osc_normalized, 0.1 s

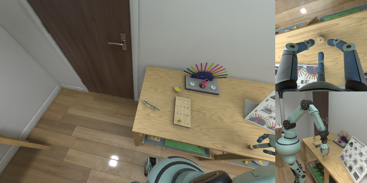R 254 -430 78, 1 0 -100, 69 72 0, 40, tips 0 -28 147, 24 14 147, -24 14 147. Base. Head 12 57. Camera 37 225 756, 53 11 -84, 21 -98 0

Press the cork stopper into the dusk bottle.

[0.000, 0.000, 0.000, 0.000, 0.000, 0.000, 0.44, 0.000, 0.000, 0.000, 0.000, 0.000, 0.000, 0.000, 0.000, 0.000, 0.000, 0.000, 0.000, 0.000, 0.000]
